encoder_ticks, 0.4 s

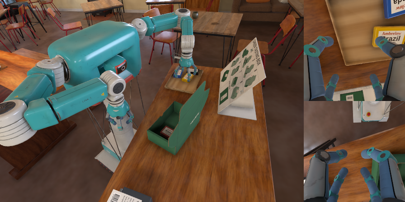R joints 86 66 -73 128 102 -86 37, 337 -207 173, -9 0 -100, 73 68 -6, 39, tips 0 -26 123, 26 0 123, 0 26 123, -27 0 123. L joints 54 82 -57 129 86 -84 18, 348 330 104, 0 0 -100, -74 67 0, 98, tips 0 56 123, 56 0 123, 0 -56 123, -56 0 124. Torso joints 407. Base. Camera 768 -484 719, -49 56 -67, 79 60 -8
3023,2797,1213,3506,3209,1072,2465,39,0,-26,123,26,0,123,0,26,123,-27,0,123,2667,2980,1402,3521,3025,1097,2249,98,0,56,123,56,0,123,0,-56,123,-56,0,124,407,0,0,2048

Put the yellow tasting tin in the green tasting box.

3023,2797,1213,3506,3208,1072,2464,39,0,-26,123,26,0,123,0,26,123,-27,0,123,2561,3175,1418,3513,3074,1221,2074,99,0,56,123,56,0,123,0,-57,123,-56,0,123,407,0,0,2048
